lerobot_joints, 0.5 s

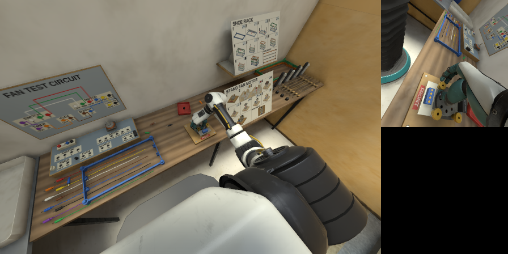R joints 14 29 90 64 -95 -74, 423 -303 895, 0 -1 -100, 18 98 -1, 23, tips 15 28 124, 24 66 125, 7 66 125, -9 40 62, -21 39 57. Torso joints 459. Base. Head -29 55. Camera 53 -38 1553, 50 -28 -82, -49 -87 0
{"j1.pos": 14.1, "j2.pos": 28.7, "j3.pos": 90.0, "j4.pos": 64.3, "j5.pos": -95.3, "j6.pos": -73.6, "grip.pos": 24, "thumb_x.pos": 14.6, "thumb_y.pos": 28.1, "thumb_z.pos": 123.9, "index_x.pos": 24.0, "index_y.pos": 66.0, "index_z.pos": 125.5, "middle_x.pos": 6.6, "middle_y.pos": 66.0, "middle_z.pos": 125.2, "ring_x.pos": -9.4, "ring_y.pos": 40.0, "ring_z.pos": 61.5, "little_x.pos": -21.3, "little_y.pos": 39.2, "little_z.pos": 56.9, "t1.pos": 458.6, "forward.pos": 0.0, "left.pos": 0.0, "turn_left.pos": 0.0, "pan.pos": -29.1, "tilt.pos": 54.9}

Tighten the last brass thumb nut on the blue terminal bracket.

{"j1.pos": 21.0, "j2.pos": 25.3, "j3.pos": 81.8, "j4.pos": 62.5, "j5.pos": -106.9, "j6.pos": -89.9, "grip.pos": 25, "thumb_x.pos": 14.7, "thumb_y.pos": 27.5, "thumb_z.pos": 124.4, "index_x.pos": 24.0, "index_y.pos": 65.2, "index_z.pos": 125.5, "middle_x.pos": 6.6, "middle_y.pos": 66.0, "middle_z.pos": 125.1, "ring_x.pos": -9.4, "ring_y.pos": 40.1, "ring_z.pos": 64.8, "little_x.pos": -20.8, "little_y.pos": 39.3, "little_z.pos": 59.1, "t1.pos": 458.6, "forward.pos": 0.0, "left.pos": -0.1, "turn_left.pos": 0.0, "pan.pos": -29.1, "tilt.pos": 54.9}
